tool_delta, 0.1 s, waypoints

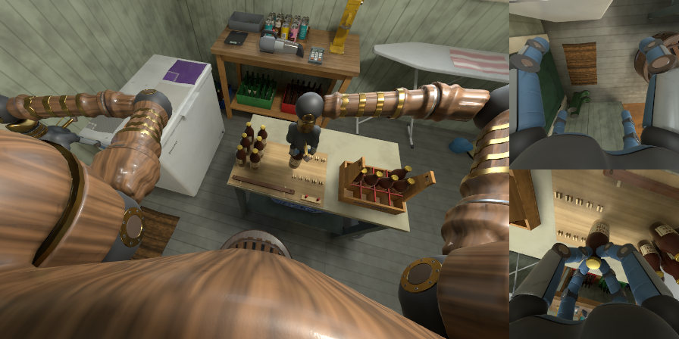R 207 639 439, 16 98 15, -70 0 72, 19, tips 0 -18 178, 19 0 179, 1 21 179, -21 0 178. L -739 638 379, 0 100 -1, 90 0 44, 195, tips 0 110 179, 110 0 179, 0 -110 179, -110 0 179. Base. Camera 874, 0 89 46, 100 0 0

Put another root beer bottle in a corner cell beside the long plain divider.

R486422489497501483486t500524484i466500476m499463475r535499476 L500500500 B500501500
